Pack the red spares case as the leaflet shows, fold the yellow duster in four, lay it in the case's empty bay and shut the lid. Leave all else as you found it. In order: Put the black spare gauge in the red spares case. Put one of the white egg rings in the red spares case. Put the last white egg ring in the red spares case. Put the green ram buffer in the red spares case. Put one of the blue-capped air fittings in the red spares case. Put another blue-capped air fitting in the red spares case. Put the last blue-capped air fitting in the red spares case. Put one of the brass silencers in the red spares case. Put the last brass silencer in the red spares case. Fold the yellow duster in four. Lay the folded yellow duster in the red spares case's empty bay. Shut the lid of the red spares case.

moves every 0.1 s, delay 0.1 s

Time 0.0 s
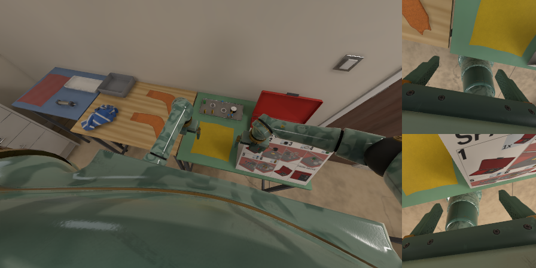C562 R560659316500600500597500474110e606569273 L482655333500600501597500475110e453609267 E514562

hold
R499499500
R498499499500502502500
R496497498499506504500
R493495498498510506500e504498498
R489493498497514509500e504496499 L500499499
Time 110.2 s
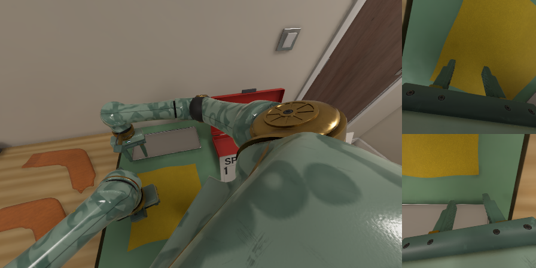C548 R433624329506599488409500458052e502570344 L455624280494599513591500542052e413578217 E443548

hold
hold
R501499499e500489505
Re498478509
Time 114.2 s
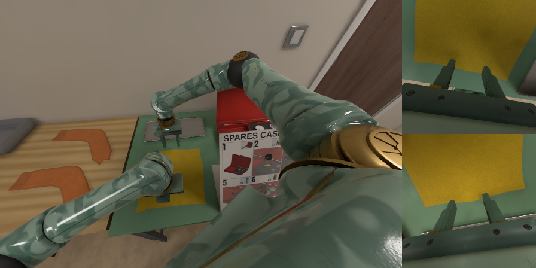C548 R474624347500599486400500495052e538538342 L477624293499599514600500505052e415578251 E465548

E617500
E588500
hold
hold
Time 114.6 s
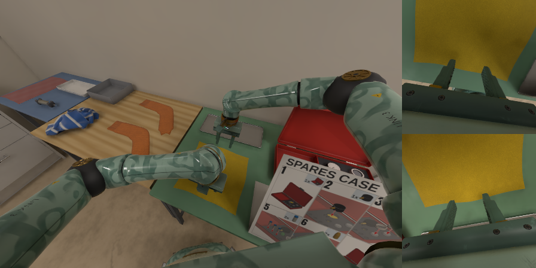C548 R531624346494599487409500541052e585538312 L508624297506599513591500459052e434578288 E492548

hold
hold
hold
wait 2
R500508498 L499508498
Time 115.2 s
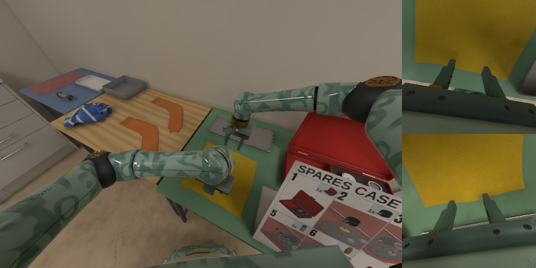C548 R536624345493599488411500546052e589538308 L512624297507599513589500454052e437578291 E495548

R499518497 L497518496500501500500
R499523496 L497523496
R499522497500501500500 L497523497
R500520498 L498521497
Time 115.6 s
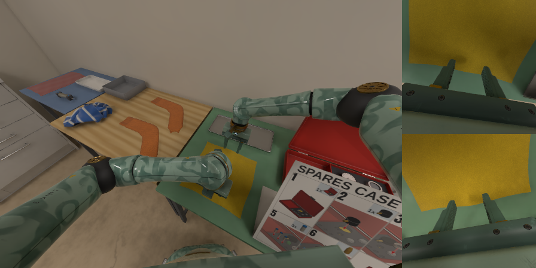C548 R536630344494599488411500546052e588542308 L511630296507599512589500454052e436582288 E495548

R500518499 L499518498
R500512500 L500512500500500500500
R500508500 L500508500
hold
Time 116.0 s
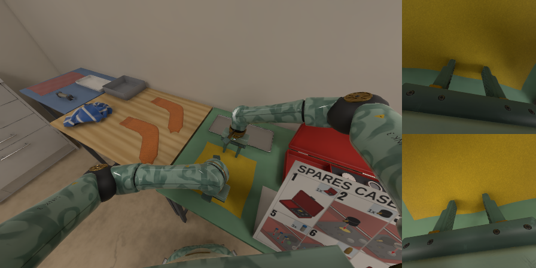C548 R536637344493599487412500547051e586547308 L510637295506599512589500454052e435586285 E495548

R500506499 L500502500
hold
hold
R501504499
R501502499500500500490 L500502500500500500490
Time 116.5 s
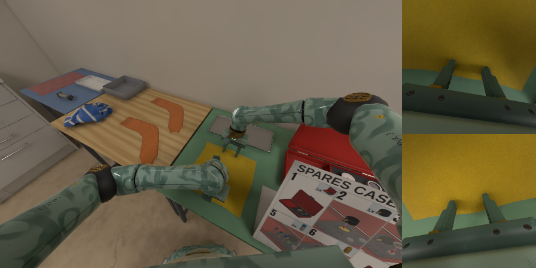C548 R536637344493599488412500547051e586547308 L511638296507599513589500454052e435586286 E495548

hold
R501502500500500499490 L500502500499500501490
hold
R500502499499500500490 L500502500500500500490
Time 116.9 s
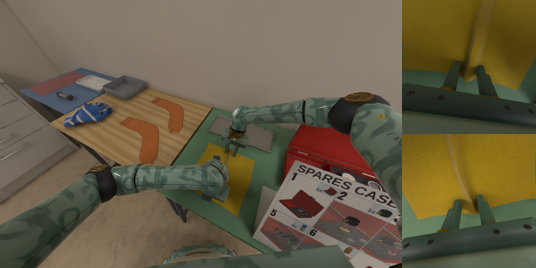C548 R536637344493599488412500547031e587547308 L511638295506599512589500453033e435586285 E495548

hold
R501502499500500500490 L500502500500500500490
L500502500500500500490
R501502499500500500494 L500502500500500500494
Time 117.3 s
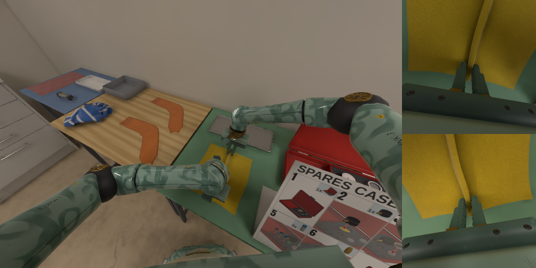C548 R536637344493599488412500547012e587547308 L511638295506599512588500453013e435586285 E495548

R501502500499500500494 L499502500500500500494
hold
hold
hold
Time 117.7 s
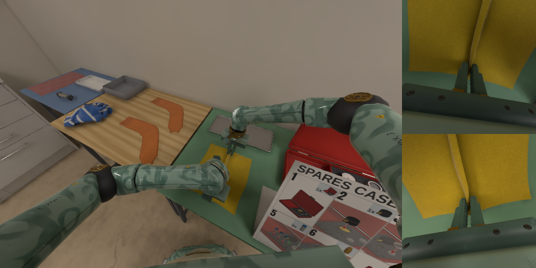C548 R536637344493599488412500547008e586547308 L511638295507599512588500453008e435586285 E495548

hold
R501494499 L499494500
R501484499e504487500 L500484500
R500472500e505479500 L500473500500500500495
R500465500e506477499 L500465499
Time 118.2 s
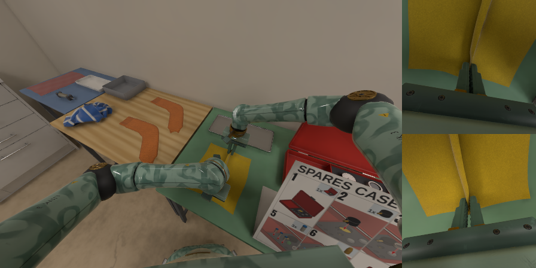C548 R536634343493599488412500547007e587544308 L511635295506599512588500453004e435584286 E495548

R499462501e506477498 L499462500
R496463503500500501500e504479498 L497464503501500502500
R489468510502500503500 L489468510502500504500
R480474518503499506500 L480474517502499506500e491474512
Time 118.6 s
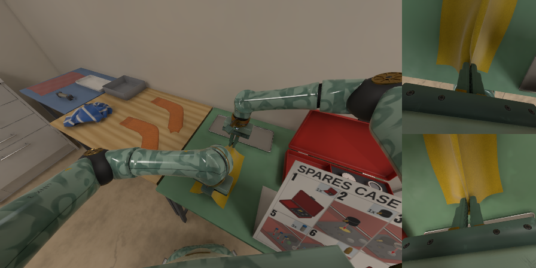C548 R535619344493599488412499547007e590535307 L510620296506599513588501453003e435575293 E495548

R469480526504499508500 L469481525504499508500e485477509
R462485532505500510500 L463486531505500511500e482477507
R460488534506500511500 L460488534506500512500e481477505
R460488534506500512500 L460488534506499512500e482479504
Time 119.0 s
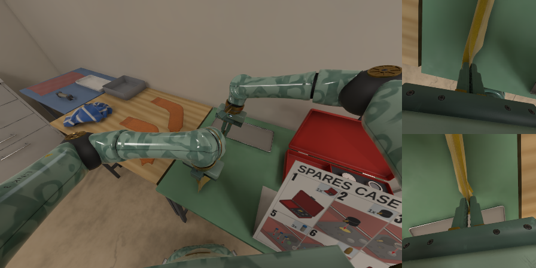C548 R524610354482598493412487546007e583534309 L499611306495598518588513454003e430564297 E495548

R460488534507500512500 L461488533506499512500e482482502
R461489533507500511500 L463489532505499511500
R468491528505500509500 L469491526505500509500
R477493520504500507500 L477493519504500507500
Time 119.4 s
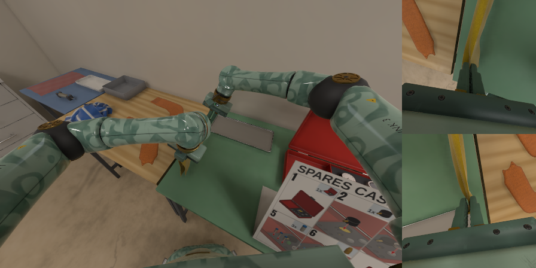C548 R507605368466594501415469543007e570539312 L482606320479594526585530457003e422557297 E495548

R487496511 L488496509502500504500
L496498503
hold
R501499500
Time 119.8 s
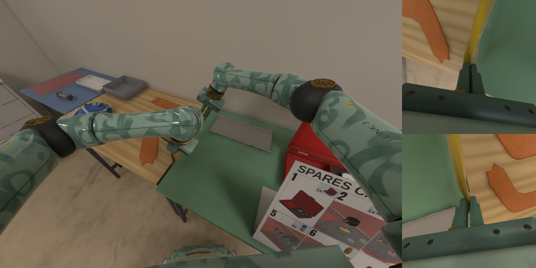C548 R501604374461592504417463542007e563542313 L476605325473592529583537458003e419554297 E495548

hold
hold
L500499498
R500499499
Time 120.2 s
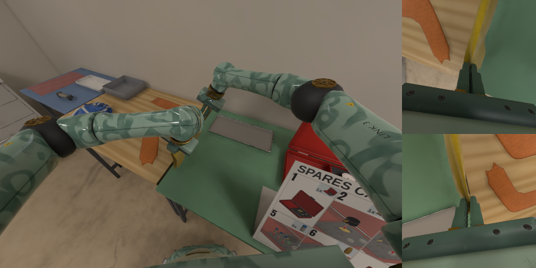C548 R501604374461592504417463542007e564542313 L476605325473592529583537458003e419554297 E495548

L500500498
hold
hold
hold
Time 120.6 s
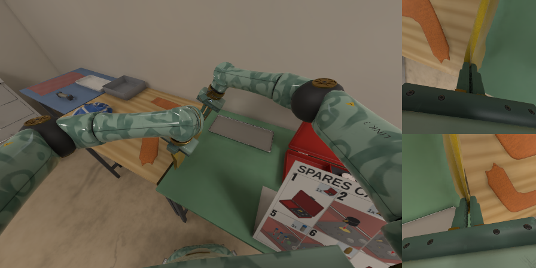C548 R501603374461592504417463542007e564542313 L476605325474592529583537458003e419554297 E495548

hold
R500499500
hold
hold
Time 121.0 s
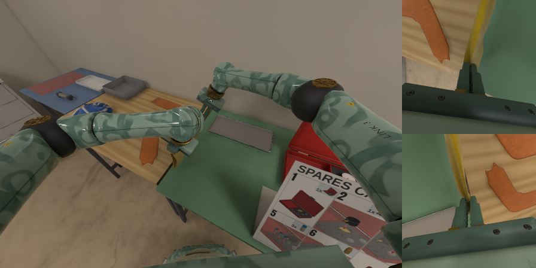C548 R501603374461592504417463542007e564542313 L476605325474592529583537458003e419554297 E495548

hold
hold
hold
hold
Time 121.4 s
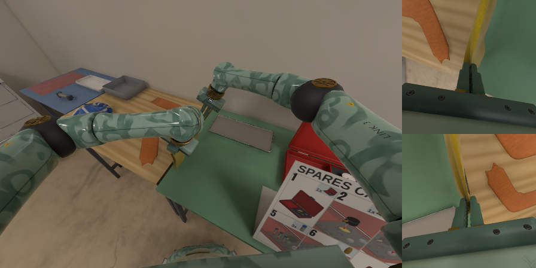C548 R501603374461592504417463542007e564542313 L476605325474592529583537458003e419554297 E495548

hold
hold
hold
hold
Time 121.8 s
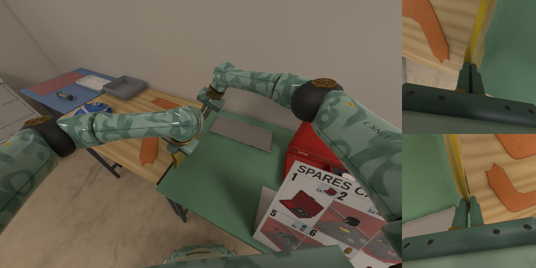C548 R501603374461592504417463542007e564542313 L476605325474592529583537458003e419554297 E495548

hold
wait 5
R505506498 L504506497
R510513495 L509512495
R517515492 L516515492
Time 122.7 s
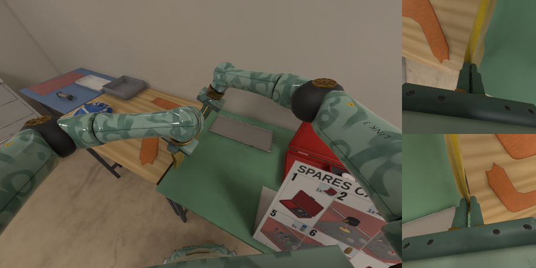C548 R501604373461592504417463542007e564542313 L477605325474592529583537458003e420555298 E495548

R522513489 L522514488e520510502
R525513487e531499496 L525514486e524510502
R525514486 L525514486e525511501
R524516488 L524516487
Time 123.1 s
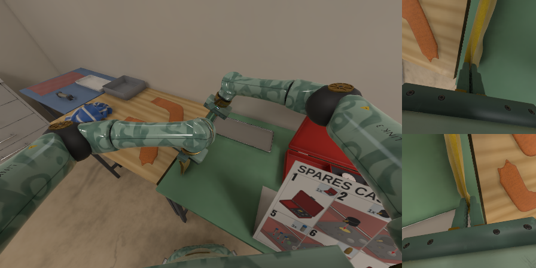C548 R509611369461592504417463542007e575543311 L485612321473592529582537458003e427559298 E495548

R523519488 L522519487
R521521489 L521521488
R520521490 L521522489
R520522489 L521523488
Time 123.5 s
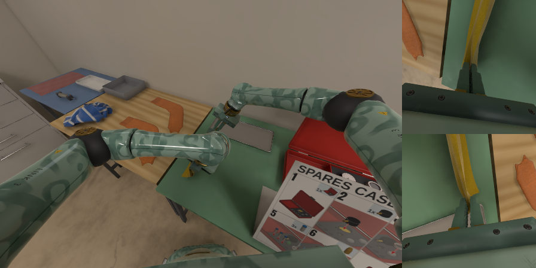C548 R519619364461592504417463542007e584546309 L494619316473592529582538458003e437564297 E495548

R520522489 L521523488
R520522489 L520522488
R520520490 L520521489e520518490
R518518491 L518519489e519516490
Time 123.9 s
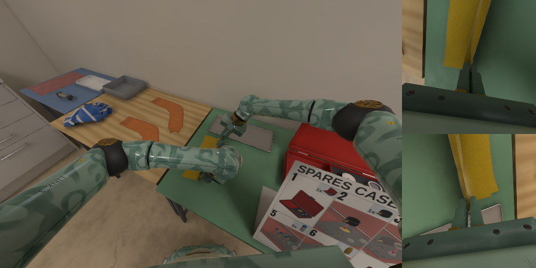C548 R528628360461592504417463542007e591551305 L502629312473592529582538458003e446571295 E495548

R516514491500500500514 L517515490500500500518e517512491
R513507493 L514508492
R511501494500500500509 L511502493500500500513
R510495494 L510495495
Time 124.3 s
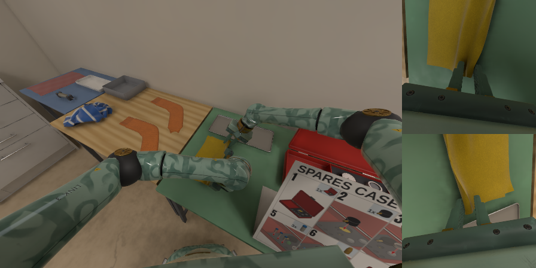C548 R534634357461592504417463542021e596553302 L509635308473592529582538457021e453576291 E495548

R510491494e511490496 L511490495
R509485495 L509485495
R507481496500501500500 L506481496500501499500
R504479494499505499500 L497479504500506498500
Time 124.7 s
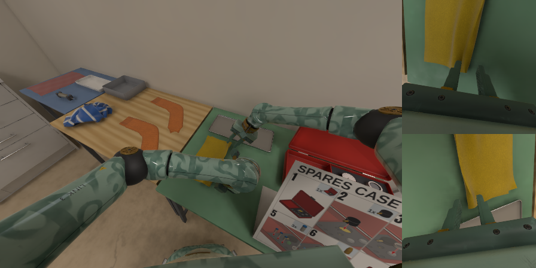C548 R539631354461592505418462542030e601550300 L513632306473592529582538458031e457573291 E495548

R502480492496512498505 L487480513499512498505
R501486486493521498500 L479487524496522496500
R501494480491529497504 L475494531494530495504
R498498476490532498500e504482498 L477499535494534495500
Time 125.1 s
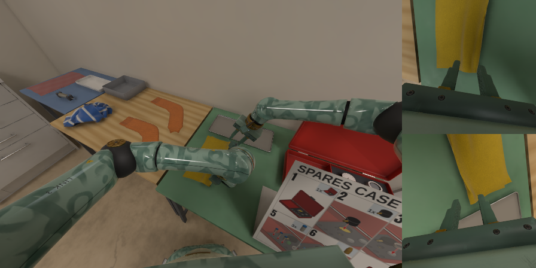C548 R540623351463593507426466558035e606544298 L510624311482594530575533442036e447571294 E495548

R494498476489534499503 L481499536494536495504
R490498477489534500500 L486499534493535496500
R486499478489534502504 L490499533492536497503
R481499482490534504500 L495499530492536498500
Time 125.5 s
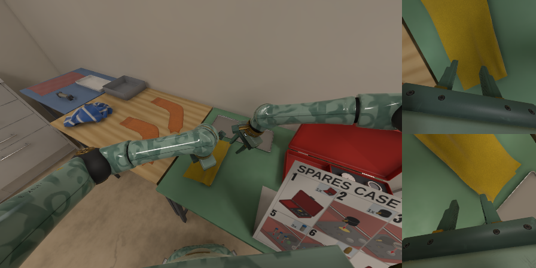C548 R538623341469594509462478590042e607537298 L502624326503597524538521410043e431575292 E495548

R478498484490535505504 L498499527491536499504e509496504
R475498487491535505500 L502498523491535500500
R474498490492534506500 L504498520492535501500
R476499493494530507500e487498508 L505498515494531502500
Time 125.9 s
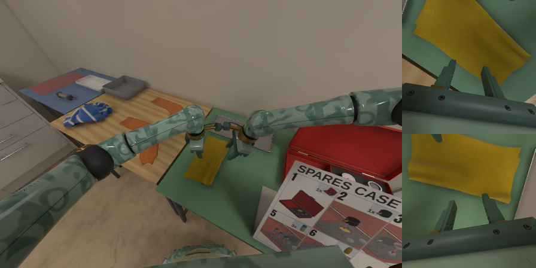C548 R529622335468594513512491599050e603534300 L500623337513599506489508401050e433573293 E495548

R481499496495524506500 L504499509495524502500
R489498499497514504500 L503499504497514501500
R495499499499505502505 L501499501500505501506
hold
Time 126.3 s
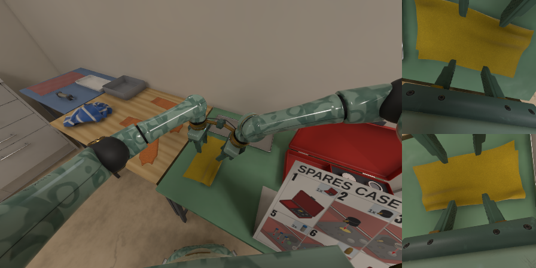C548 R521622333465592517545500589050e599534303 L502623342511599494455500411050e443569296 E495548

R500499499500500500497 L500500499500500500496
hold
hold
R500500500
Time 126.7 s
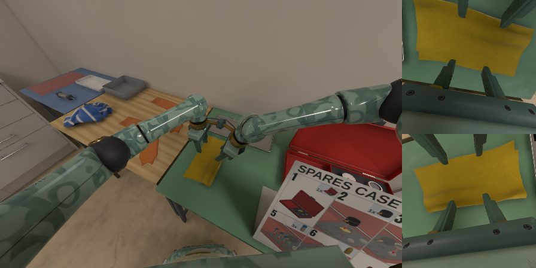C548 R521622333465592518546500589053e599534303 L502623342511599494454500411052e443569296 E495548

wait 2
L499499500
R498499499 L497499500 B500500499
R495499499501499500500 L495499499501499500500 B501498497
R492500498 L491500497 B501496494
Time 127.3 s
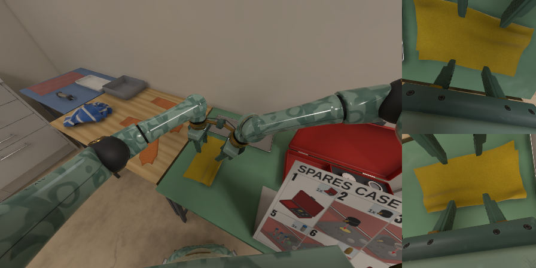C548 R520622333465592518546500589053e598534303 L501623342511599494454500411052e443569296 E495548

R489500498500498500500 L488500497500498500500 B502495492
R485500497 L485499496500498500500 B503494490
R482499497500498500500 L481499496500497500500 B503492488
R480500496500497500500 L478500494499497500500 B503491486
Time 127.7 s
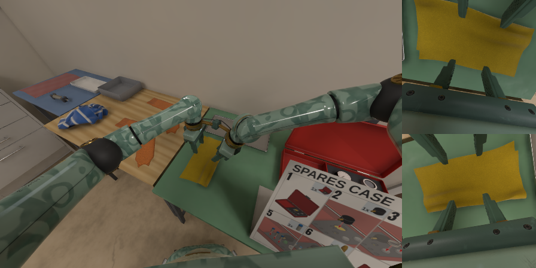C548 R516622332465592517543500590053e595535305 L497623341511599495457501410052e437570295 E495548

R478499495500496500500 L477500493499497500500 B504490484
R474499494500496500500 L474500492500497500500 B505489482
R472500495500496500500 L471500492500496500500 B505488480
R471500493500496500500 L469499491500496501500 B505487479
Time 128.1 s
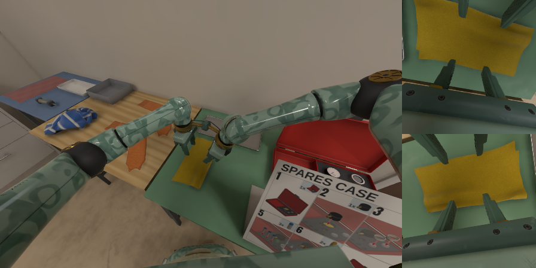C548 R506622330464592515539500592053e587535308 L487623338511599496461500408052e426571293 E495548

R470499492500496500500 L468499489499496501500 B506486478
R469499491500496500500 L467500488499495500500 B506485477
R467500491500495500500e469500506 L465500487500495500500 B506485476
R467499490500495501500 L466500486500495500500 B506485476
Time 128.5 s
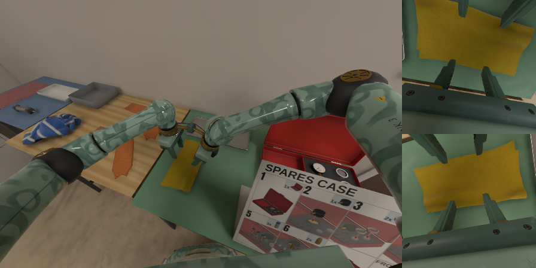C548 R493622327463592513533500594053e576536311 L473623334511599496467500406052e413572289 E495548

R466498488501495501500 L465499485500495500500 B506484475
R466499488501495500500 L465500485499495500500 B506484475
R468500488500495500500 L467500485499496500500 B506485476
R468499487500495500500 L466500485499496500500 B507485476
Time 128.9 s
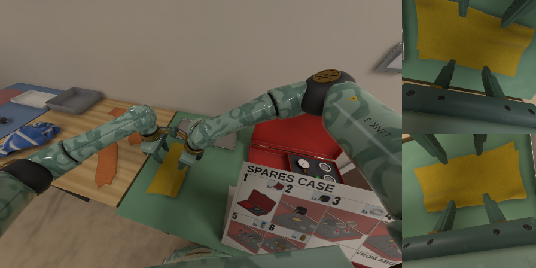C548 R479622323462592511526500597053e563537313 L458623328512599497474500403052e399572281 E495548

R468499487500495500500 L467500484500495500500 B506485477
R471500488500496500500 L470499484500495500500 B506486478
R472500487500496501500 L472499484500496500500 B505486479
R474499488500496501500 L473500485499496500500 B505487480
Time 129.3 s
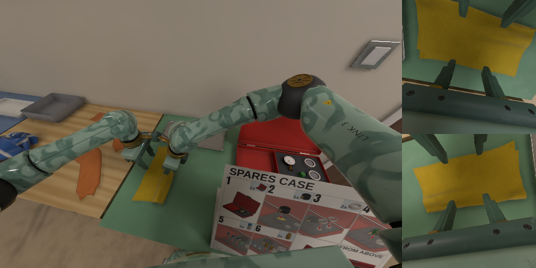C548 R466622318462592507519500598053e551539312 L445623322512599498481501402052e387570271 E495548

R476499488500496500500 L476500486499496501500 B505488481
R479499489500497500500 L478500487500497501500 B505490483
R481499490501497500500 L480500488500497500500 B504491485
R483499491 L483499489 B503492487
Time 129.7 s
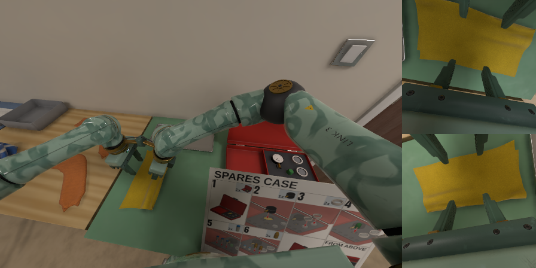C548 R455622313461592505514500599053e542541311 L434623316511599498486500401052e379567263 E495548

R486499492500498500500e487500496 L486499490500498500500 B503493489
R490499494500498501500e490499497 L489500492 B502494491
R492499496 L492500495500499500500 B502496493
R495499497500499500500 L495499496 B501497496
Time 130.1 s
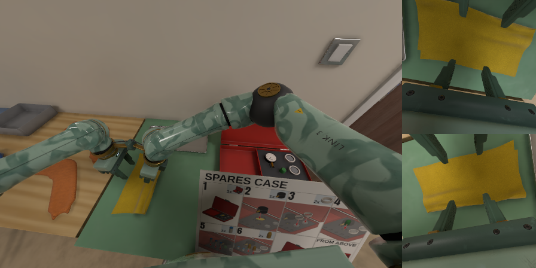C548 R449622310461592504511500599053e537542309 L428623312512599499489500401052e375565257 E495548

L498499498
R499500499
hold
hold
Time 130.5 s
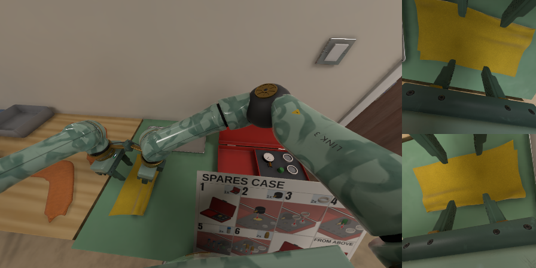C548 R448622309461592504510500600053e535542309 L427623311512599499490500401052e374565256 E495548

L500500500
hold
hold
R497508500500500502500 L503508497500500502500
R495517500500501504500 L505517495500500503500
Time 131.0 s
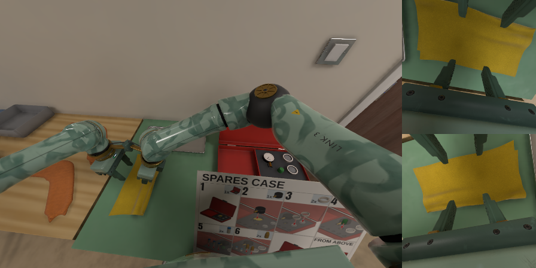C548 R448622309461592504510500600053e535542309 L427623311512599499490500401052e374565256 E495548

R495522500501501504500 L506523495500501503500
R496522500501501503500 L505523496500501503500
R498520500 L503521497
R500517499 L501518499
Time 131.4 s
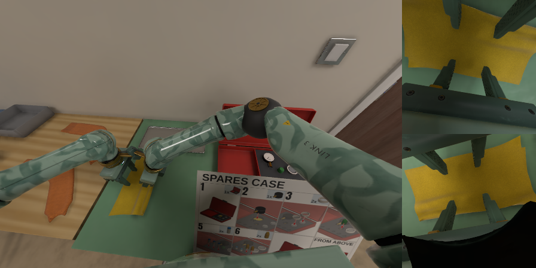C548 R446631309457590505511500599053e535549308 L429633309507600499489499401052e377569257 E495548

R500512500 L500514500
R500508500 L500509499
R501504500 L501504499
L500502499
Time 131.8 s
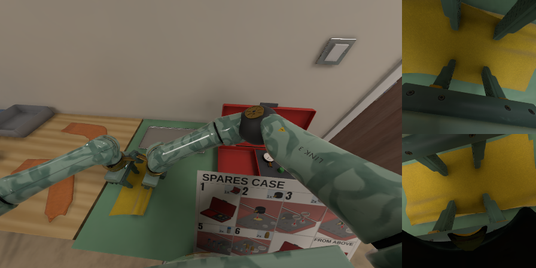C548 R446636310456590505511500599053e534554307 L429637309507600499489500401052e378572256 E495548

R500501500
hold
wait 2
R500502500500500500490 L500502499500500500490
hold
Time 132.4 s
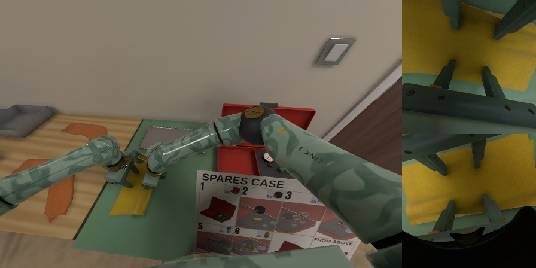C548 R446636310456590505511500599053e534554307 L429637309507600499489500401051e378572256 E495548

R501502500500500499490 L500502499500500500490
R501502500500500499490
R500502500500500500490 L500502500500500500490
R500502500500500500490
